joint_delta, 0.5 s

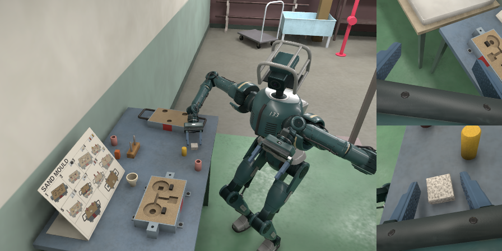R joints 105 99 -126 127 -60 31 -57, 369 -262 33, 44 69 -58, 84 -54 -1, 62. L joints 135 73 -100 125 -107 81 59, 470 316 325, 81 10 -57, 12 -99 0, 110. Torso joints 334. Base. Camera 1174 831 1067, -47 -68 -56, -82 57 1

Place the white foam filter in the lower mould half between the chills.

R495488494498499484500500 B500500500
